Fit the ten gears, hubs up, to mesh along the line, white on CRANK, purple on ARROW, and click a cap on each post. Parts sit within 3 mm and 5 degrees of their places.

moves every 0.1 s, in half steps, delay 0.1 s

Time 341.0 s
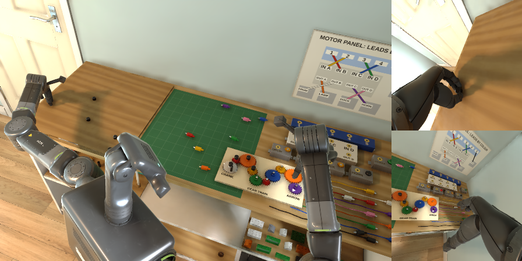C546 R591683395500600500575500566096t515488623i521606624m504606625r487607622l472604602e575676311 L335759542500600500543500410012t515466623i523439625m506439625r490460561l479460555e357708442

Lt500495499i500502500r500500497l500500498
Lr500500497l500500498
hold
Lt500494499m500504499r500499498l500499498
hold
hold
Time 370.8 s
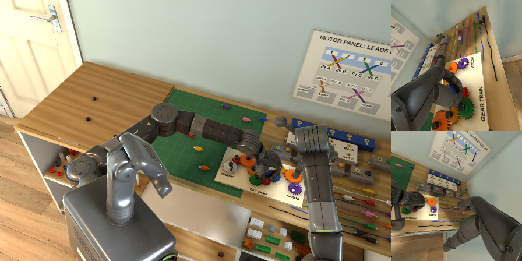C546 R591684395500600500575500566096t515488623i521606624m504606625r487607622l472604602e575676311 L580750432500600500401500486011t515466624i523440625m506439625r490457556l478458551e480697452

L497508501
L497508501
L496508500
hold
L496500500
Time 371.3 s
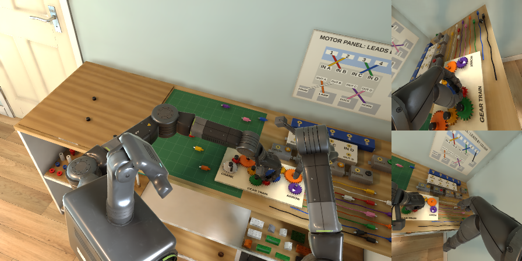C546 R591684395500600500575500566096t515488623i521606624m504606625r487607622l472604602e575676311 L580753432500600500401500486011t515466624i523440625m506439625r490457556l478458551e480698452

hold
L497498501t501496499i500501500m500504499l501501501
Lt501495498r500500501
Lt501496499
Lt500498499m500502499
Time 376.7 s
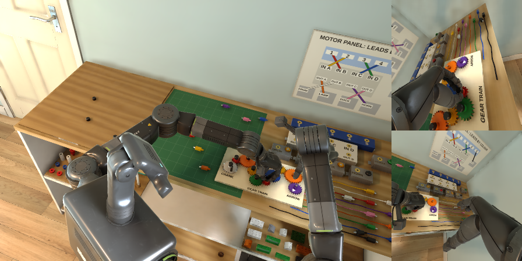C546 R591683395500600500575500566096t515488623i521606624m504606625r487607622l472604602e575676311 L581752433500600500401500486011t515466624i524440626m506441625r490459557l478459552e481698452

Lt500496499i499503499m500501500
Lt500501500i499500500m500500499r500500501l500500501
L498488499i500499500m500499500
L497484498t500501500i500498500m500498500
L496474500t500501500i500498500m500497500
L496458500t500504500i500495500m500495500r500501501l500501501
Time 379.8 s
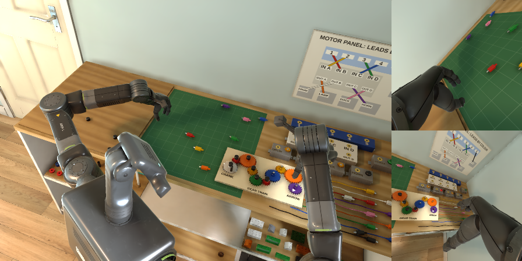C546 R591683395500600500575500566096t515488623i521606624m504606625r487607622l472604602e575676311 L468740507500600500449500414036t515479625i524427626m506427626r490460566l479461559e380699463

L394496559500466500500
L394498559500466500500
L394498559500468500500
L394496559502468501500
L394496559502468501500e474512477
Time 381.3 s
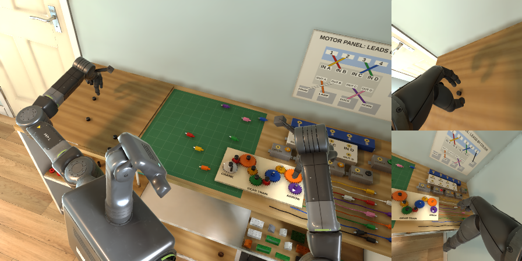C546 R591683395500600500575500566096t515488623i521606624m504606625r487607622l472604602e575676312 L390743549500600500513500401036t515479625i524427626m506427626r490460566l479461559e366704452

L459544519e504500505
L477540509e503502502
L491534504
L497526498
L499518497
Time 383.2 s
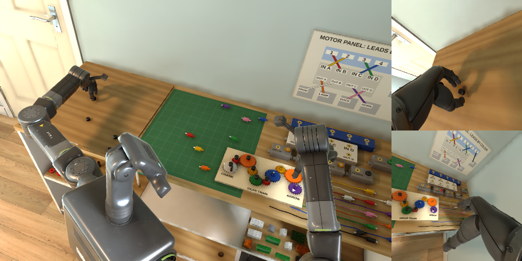C546 R591683395500600500575500566096t515488623i521606624m504606625r487607622l472604602e575677312 L385757552500600500514500401025t515473625i524433626m506433626r490460566l479461559e366704452

L501516498t501494499i500504499m500503499
Lt500499500i500504500m500503500
L499502497i500501500m500501500
Lt501496499i500503499m500503499
Lt501491498i499506498m500505498r500500497l501500497
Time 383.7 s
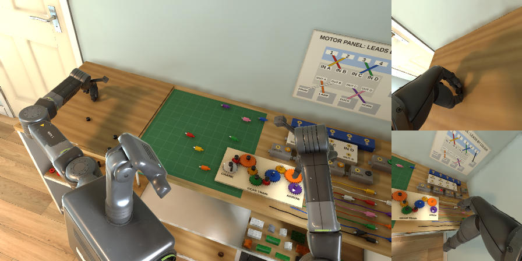C546 R591683395500600500575500566096t515488623i521606624m504606625r487607622l472604602e575677312 L385759552500600500513500401014t515468624i524440625m506439625r490460566l479461559e366704452

hold
Lt501492498i499503499r500500497
Lr500500497l501500497
hold
Li500503499r500500497
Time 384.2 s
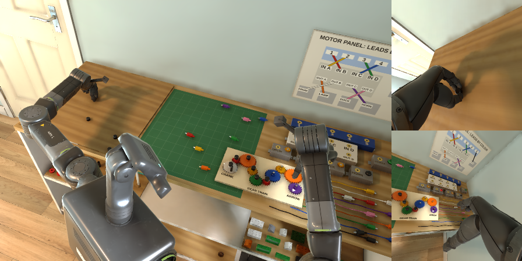C546 R591683395500600500575500566096t515488623i521606624m504606625r487607622l472604602e575677312 L385759552500600500513500401011t515467624i523442625m507440625r491460561l480461555e366704452

Lr500500497l500500498
hold
hold
Lr499499498l500499499
hold
hold
L499500497r500498499l500499499
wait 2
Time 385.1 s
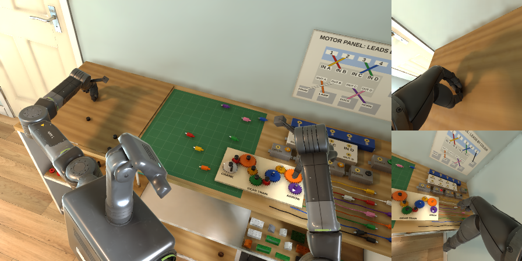C546 R591683395500600500575500566096t515488623i521606624m504606625r487607622l472604602e575677312 L386759552500600500513500401011t515466624i524442625m507440625r490458556l478459551e366704452

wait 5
L499486497
L500470496
L509438494500504500500
L521416485500510500500
L550414470500514500500
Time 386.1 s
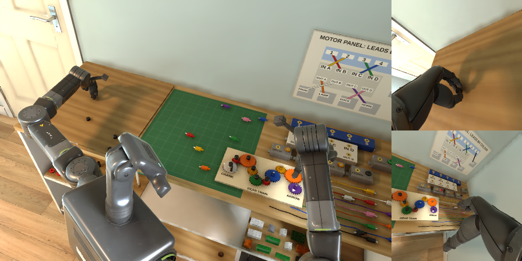C546 R591683395500600500575500566096t515488623i521606624m504606625r487607622l472604602e575677312 L386752552500600500512500401011t515467624i524442625m507440625r490458556l478459551e365704452

L574430454500516500500
L595458444500518500500
L604482440500520500500
L608496438500522500500
L610498435498524499500
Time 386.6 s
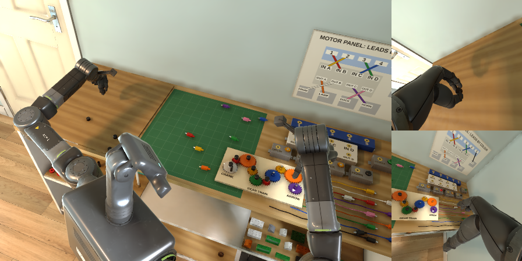C546 R591683395500600500575500566096t515488623i521606624m504606625r487607622l472604602e575677312 L407740540500600501497501400011t515467624i524442625m507440625r490458556l478459551e364703450

Re502500501 L610496435498526499500e509508508
L609498436498526499500
L608498438500526500500
L609498436500526500500
L609496436498526499500t499493498l500499500
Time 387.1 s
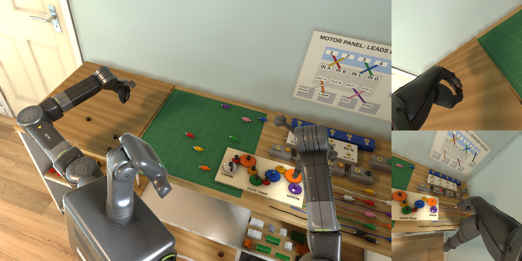C546 R591683395500600500575500566096t515488623i521606624m504606625r487607622l472604602e575677312 L434740526500600500476500403011t515467624i524442625m507440625r490458556l478459551e367704453

L606496437498528499500
L606496437500528500500e537484531
L609498436500528500500e542482534
L609496436500530500500e550480536
L609500436498530499500e556484538
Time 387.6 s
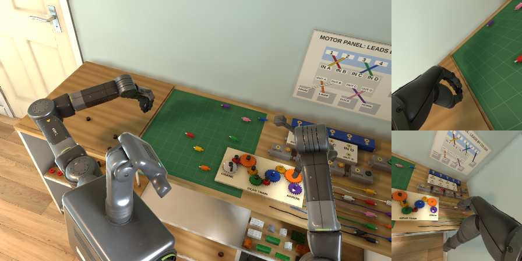C546 R591683395500600500575500566096t515488623i521606624m504606625r487607622l472604602e575676311 L460740511500600500454500411011t514466624i524442625m507439625r490458556l478458551e377700461

L609498436499530497500e562482537
L608498438501528498500e567480535
L609494436500530500500
L609494436500530500500
L609496436500530500500
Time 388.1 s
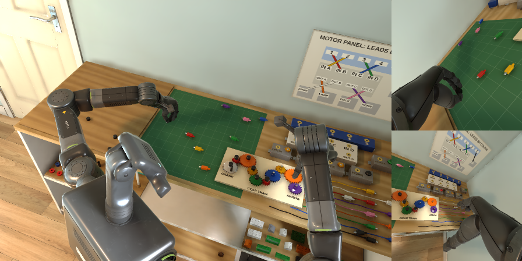C546 R591684395500600500575500566096t515488623i521606624m504606625r487607622l472604602e575676311 L487740496500600500433500426011t514466624i524442625m507439625r490458556l478458551e394696470

L609498436501528498500
L608498438501528498500e591484520
L609498436499528497500e597482514
L606496437500528500500
L607496435500526500500t501493498r500499499
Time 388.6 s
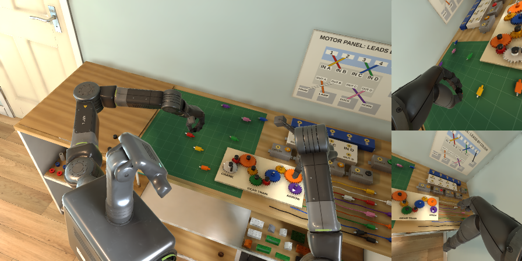C546 R591683395500600500575500566096t515488623i521606624m504606625r487607622l472604602e575676311 L514740481500600500417500444011t514466624i524442625m507439625r490458556l478458551e417692475

L606498437500526500500
L609498436499524497500e605492491
L608496438499524497500
L608496438501524498500
L606498437500522500500
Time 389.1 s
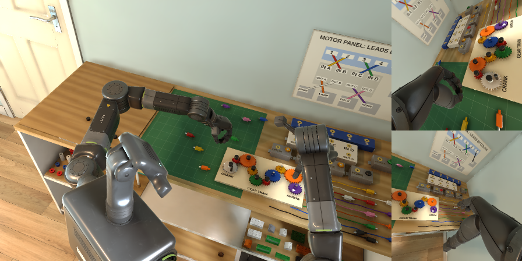C546 R591684395500600500575500566096t515488623i521606624m504606625r487607622l472604602e575676311 L541740466500600500407500463011t514466624i524442625m507440625r490457556l478458551e443691472

L606498437501520498500
L606498437501520498500e607504454
L608498438501518498500e606502444
L604496440501514498500
L601496441499510497500
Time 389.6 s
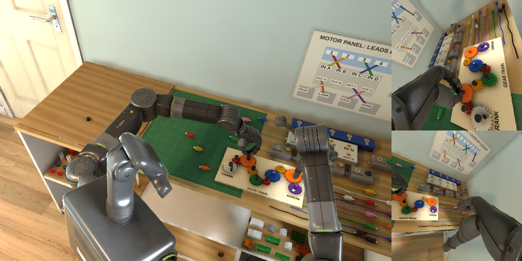C546 R591683395500600500575500566096t515488623i521606624m504606625r487607622l472604602e575676311 L568740452499600500402499479011t514466624i524442625m507440625r490457556l478458551e470692460

L587502448
L572508458
L551514471501500498500
L533518481
L516520489
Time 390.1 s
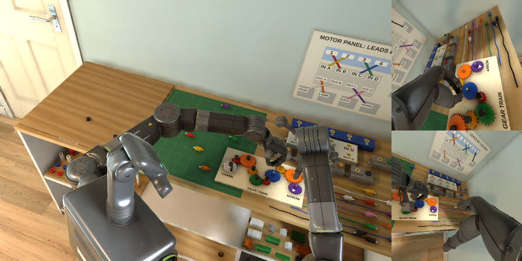C546 R591684395500600500575500566096t515488623i521606624m504606625r487607622l472604602e575676311 L587742441500600500402500483011t514466624i524442625m507440625r490457556l478458551e485696447

L508518495
L501514498
L497510501
hold
L496500502
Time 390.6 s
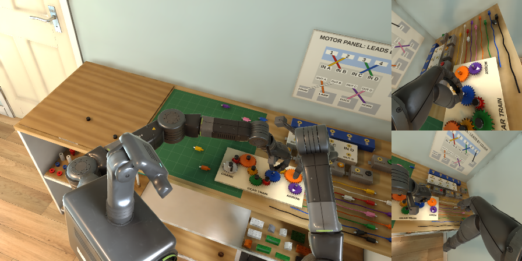C546 R591683395500600500575500566096t515488623i521606624m504606625r487607622l472604602e575676311 L589746440500600500402500483011t514466624i524442625m507440625r490457556l478458551e487698446

hold
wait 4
L494498501
hold
L494498501
hold
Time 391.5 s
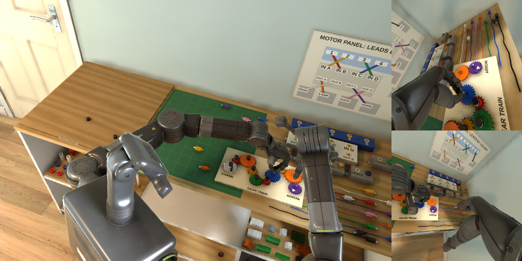C546 R591684395500600500575500566096t515488623i521606624m504606625r487607622l472604602e575676311 L589747440500600500402500483011t514466624i524442625m507440625r490457556l478458551e486698446

hold
L496508500
L494516498e503504499
L494518498
L497510498
L498508499
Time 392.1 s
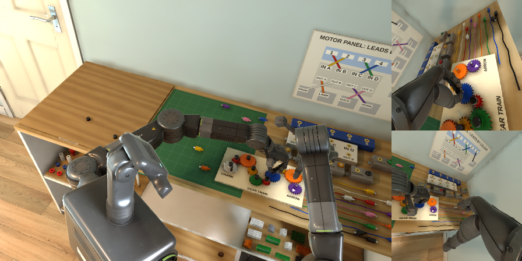C546 R591684395500600500575500566096t515488623i521606624m504606625r487607622l472604602e575676311 L588750440500600500402500483011t514466624i524442625m507440625r490457556l478458551e486699446

L497510501
L497508501
L497508501
hold
L496502500
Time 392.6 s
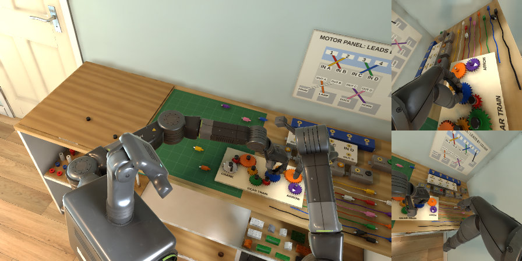C546 R591684395500600500575500566096t515488623i521606624m504606625r487607622l472604602e575676311 L589752440500600500402500483011t514466624i524442625m507440625r490457556l478458551e486700446

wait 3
Lt501497499i500502499m500502499
Lt500501500i500501500m500501500
Li500499500m500499500
L497496501t500502500i500498500m500498500
L497490501t500502500i500497500m500498500
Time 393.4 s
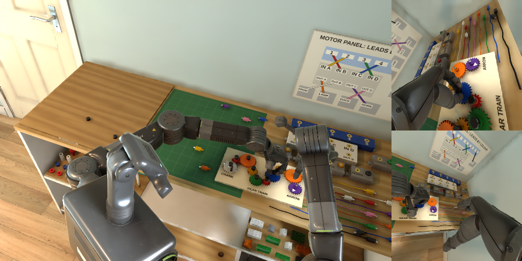C546 R591684395500600500575500566096t515488623i521606624m504606625r487607622l472604602e575676311 L589753440500600500402500483013t515468624i524440625m507438625r490457556l478458551e486700446

L498482499t500502500m500498500
L503474499500500496500i500498500r500501501l500500501
L506474502502500494500t500501500i500498500r500502504l500502504
L513480506502500489500t500501500l500501503
L517488506502500485500r500502506l501502505
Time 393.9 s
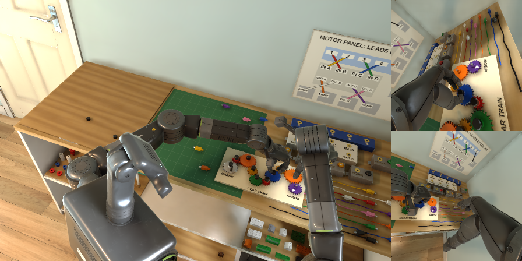C546 R591683395500600500575500566096t515488623i521606624m504606625r487607622l472604602e575676311 L590749440503600501402503483018t514470624i524437625m507436625r490458558l478460553e486699446

L514496504501500487500i499499500r500500504l501500503
L506500502r500500502l500500503
L499504502r500500502l500500502
L497508501t501501501r500501503
L497516501r500500502
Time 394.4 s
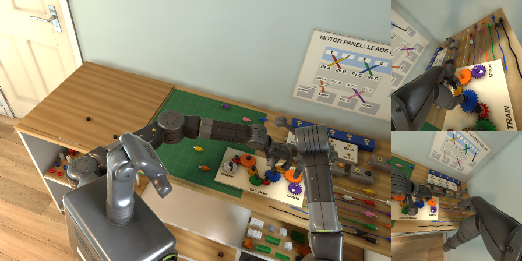C546 R591684395500600500575500566096t515488623i521606624m504606625r487607622l472604602e575676311 L593748441509600501402510483019t514470624i523436625m507436625r490459564l478460558e486700446

L497524501r500500502l501500501
L496534500
L497538501
L499538502
L501532503t500503501
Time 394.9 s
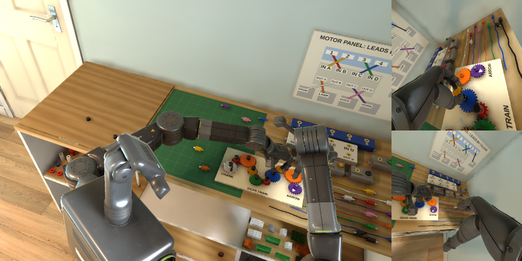C546 R590683394500600500575500566096t515488623i521606624m504606625r487607622l472604602e575676311 L593749441510599501402510483018t515469624i523436625m507436625r490460566l479460559e486701446

L501514503t500504501
L499496502e498490503
L496490500501500503500t500505501e496484502
L487490499500500504500t501505501
L477494495498500511500
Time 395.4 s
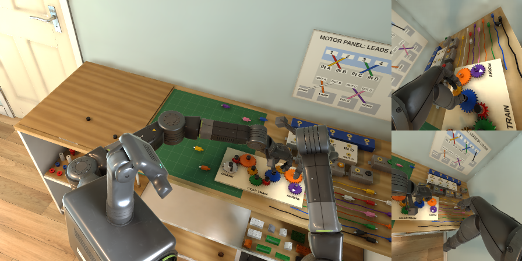C546 R592684395499600500575501566096t515488623i521606624m504606625r487607622l472604602e575676311 L593749441507600501402507483020t515471624i523436625m507436625r490460566l479460559e486699446

L473500495499500513500t500501501
L480512494498500511500t500498500
L490522496
L496522500
L497512501
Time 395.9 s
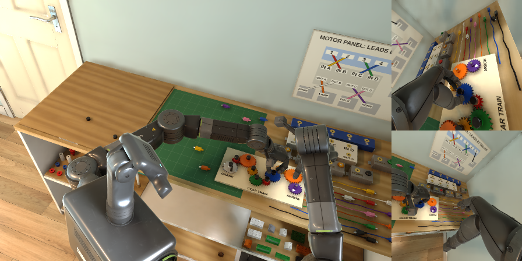C546 R591683395500600500575500566096t515488623i521606624m504606625r487607622l472604602e575676311 L589752440500600500402500483021t515472625i523436625m507436625r490460566l479460559e486700446

hold
hold
hold
hold
Lt499494500i500504500m500505500
hold
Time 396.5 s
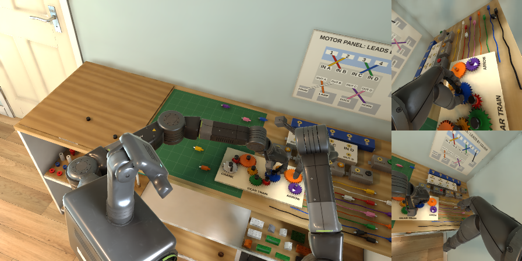C546 R591683395500600500575500566096t515488623i521606624m504606625r487607622l472604602e575676311 L589753440500600500402500483019t515471625i523436625m507437625r490460566l479460559e486700446

Lt500495500i500504500
Lt500498499i500499500
Lt501494497i500501499m499503498r500500498l500500499
Lt501493497i500502499r500500497l500500497
L498494499t501493498m499504498
L498490499i500502500m500504499r500500497l500500498
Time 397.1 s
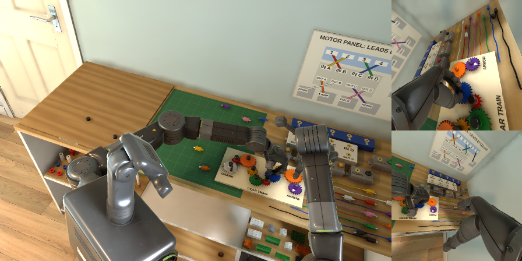C546 R591683395500600500575500566096t515488623i521606624m504606625r487607622l472604602e575676311 L589753440500600500402500483011t515466624i524439625m506440625r491460563l479460557e486700446

Lr500500497l500500498
L497490501t500492498i499502499l501499498
L497492501m500504498r499500497l501499498
Ll500499498
Lr500499497l500500498
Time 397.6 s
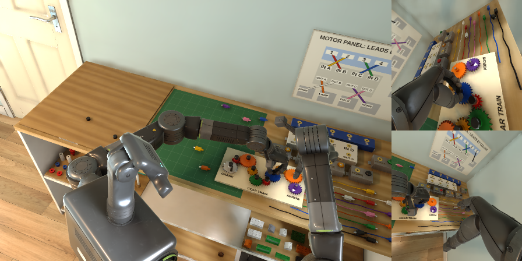C546 R591683395500600500575500566096t515488623i521606624m504606625r487607622l472604602e575676311 L589752440500600500402500483011t515467624i523440624m506440625r490460559l479459554e486700446

Lt500494499i500502500m500503499
Lt500498500i500501500m500501500r500500501l501500500
Lt500501500i500499500m500499500l500500501
L496488500i500498500m500499500
L496482500t500501500i500497500m500498500l500500501
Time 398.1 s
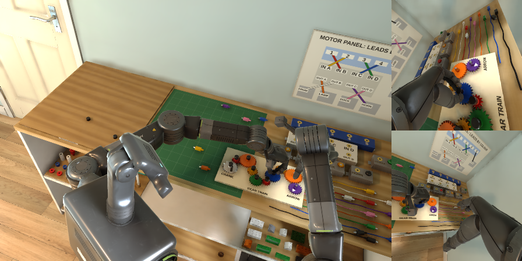C546 R591683395500600500575500566096t515488623i521606624m504606625r487607622l472604602e575676311 L589751440500600500402500483014t515468625i523439625m506439626r490460559l478459553e486700446

L496466500t500502500i500497500m500497500
L497452501t500507500i500493500m500492500r500500502l500500502
L497434501t500510500i500490501m500490500r500499503l501501504
L497428498i500493501r500500504
L497436498r500500503l501501503
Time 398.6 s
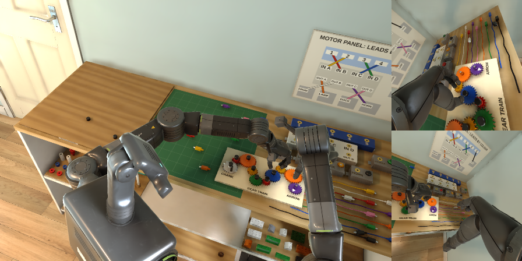C546 R591684395500600500575500566096t515488623i521606624m504606625r487607622l472604602e575676311 L589739440500600500402500482033t515477625i523428626m506429626r490459563l479460557e486694446

L496456500r500500502l500500502e503478492
L496478502r500500502e502484494
Ll500500501
hold
hold
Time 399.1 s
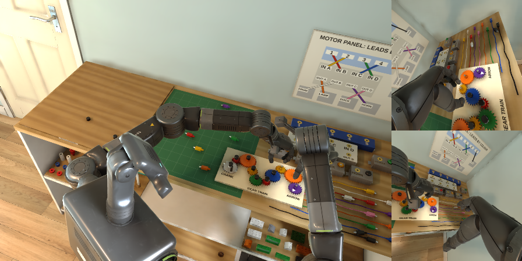C546 R591684395500600500575500566096t515488623i521606624m504606625r487607622l472604602e575676311 L589734440500600500402500483036t514479625i523428626m506428626r490459566l479461559e486691445

B501497501
B503488502
B506475505
B510462507
B513453509
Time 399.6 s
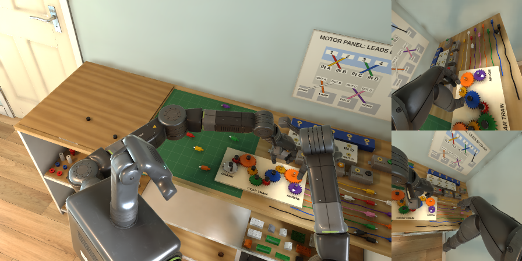C546 R597683392500600500574500567096t515488623i521606624m504606625r487607622l472604602e583676307 L595734437501600499402500481036t514479625i523428626m506428626r490459566l479461559e493691440

B514447509
B515445510
B514448510
B513453509
B510462507
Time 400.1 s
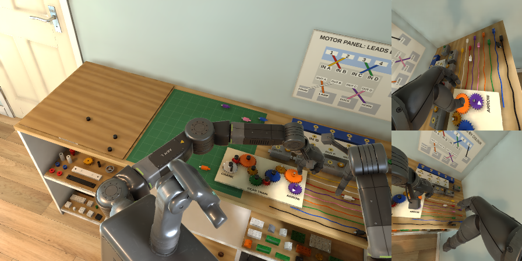C546 R621684380499600500572500570096t515488623i521606624m504606625r487607622l472604602e609676297 L617734426500600500402500478036t514479625i523428626m506428626r490459566l479461560e513691426

B507473506
B503486503
hold
hold
hold
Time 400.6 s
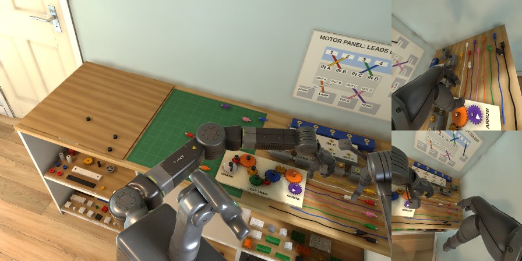C546 R626683378500600500571500571096t515488623i521606624m504606625r487607622l472604602e615676294 L621734424500600500403500477036t514479625i523428626m506428626r490459566l479461560e518690423

hold
hold
hold
hold
L494496501
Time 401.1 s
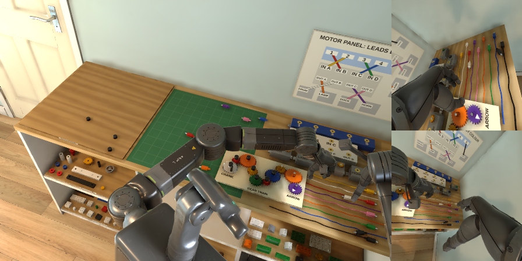C546 R627684378500600500571500570096t515488623i521606624m504606625r487607622l472604602e616676294 L622734423500600500403500477036t515479625i523428626m506428626r490459566l479461560e519691422

hold
hold
L496498500
L484498506
L469498516
L441498529
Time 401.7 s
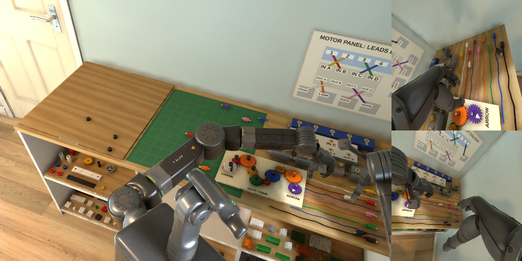C546 R627684378500600500571500570096t515488623i521606624m504606625r487607622l472604602e616676294 L620734424500600500403500477036t515479625i523428626m506428626r490459566l479461560e517690424

L418500540
L399500552e406494571
L389500555
L387500556
L386502553
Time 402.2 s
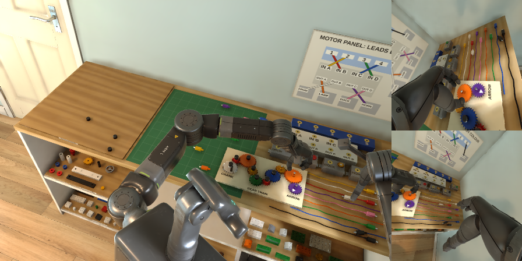C546 R627683378500600500571500570096t515488623i521606624m504606625r487607622l472604602e616676294 L599734435501600500403501477036t515479625i523428626m506428626r490459566l479461560e494690440

L387502556499494502500
L384502557499486502500e393500532
L387500556499480502500e393496523
L386500553500478500500e393498515
L386502553500476500500
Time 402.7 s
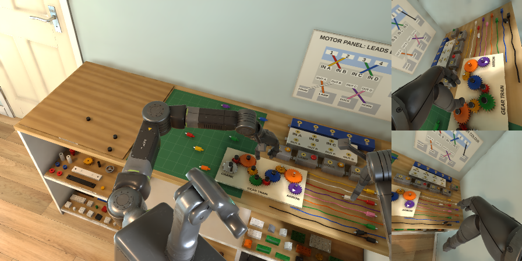C546 R627683378500600500571500570096t515488623i521606624m504606625r487607622l472604602e616676294 L571735448501600500405500467036t515479625i523428626m506428626r490459566l479461560e466690448

L384502552500474500500
L384502552499472502500
L387500552499470502500
L384500552501468503500e404506484
L385500551501468503500e407508479
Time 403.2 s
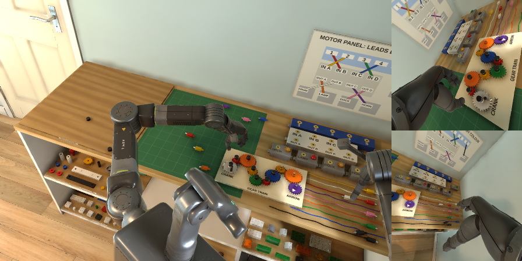C546 R626683378500600500571500570096t515488623i521606624m504606625r487607622l472604602e616676294 L543736461501600500416500446036t515479625i523428626m506428626r490459566l479461560e441693446

L384500550500468500500e408512473
L385500548500466500500e415518470
L383502547500466500500e420516466
L384502545501466503500e424516464
L386500546499464502500
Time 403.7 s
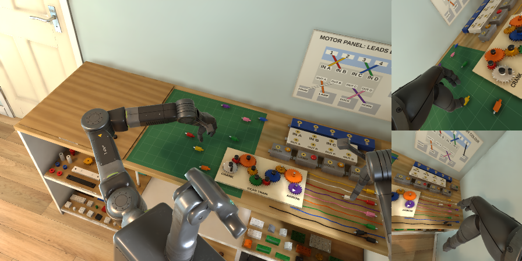C546 R626684378500600500571500570096t515488623i521606624m504606625r487607622l472604602e616676294 L515737473501600500434500425036t515479625i523428626m506428626r490459566l479461560e419697438

L385500543500464500500
L382502544500464500500
L382502544502464501500
L383500542501464503500
L384500541499464502500
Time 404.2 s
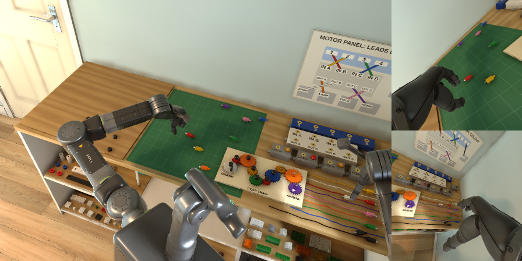C546 R626683378500600500571500570096t515488623i521606624m504606625r487607622l472604602e616676294 L486738485501600500460500408036t515479625i523428626m506428626r490459566l479461560e404702427

L383500540500466500500
L380502540502466501500
L381500538502466501500
L382500537499466502500e473514471
L382500537500468500500e478516474
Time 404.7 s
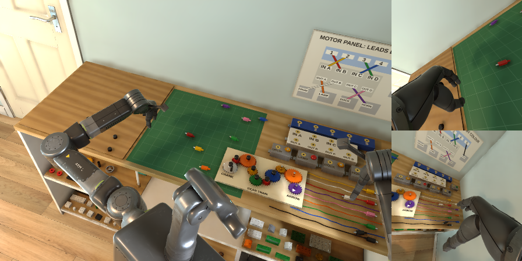C546 R626683378500600500571500570096t515488623i521606624m504606625r487607622l472604602e616676294 L457739495501600500489500401036t515479625i523428626m506428626r490459566l479461560e395705418

L382500537502468501500e483514475
L380500536502468501500e485508479
L382500534502470501500e487506483
L380500536500472500500e491504487
L383498535500474500500e495502492
